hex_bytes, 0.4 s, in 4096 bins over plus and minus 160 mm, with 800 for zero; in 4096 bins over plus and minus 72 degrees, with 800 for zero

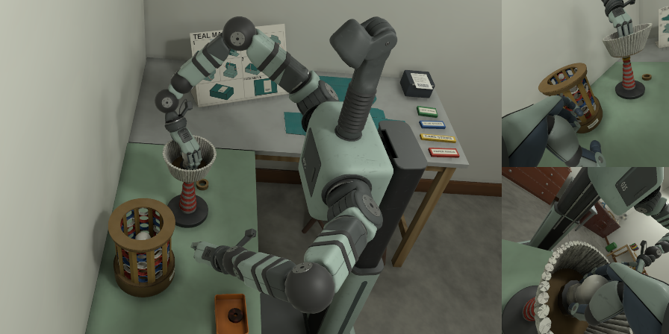R -67 1124 1134, -1 100 0, 70 1 -71, 31, tips 12 19 104, 18 63 105, 3 63 105, -10 59 102. L 22 1158 813, 16 89 42, 94 0 -35, 31, tips 13 -10 91, 13 -70 91, 5 -36 62, -8 -34 55. Base. Camera 1368, 8 70 71, 99 -11 0

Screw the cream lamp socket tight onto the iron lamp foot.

80C8198037F5806D11CC680984E7D98007DE7F48008008008008008008008008008008008009DA800800800800800800800800800800800800800800800
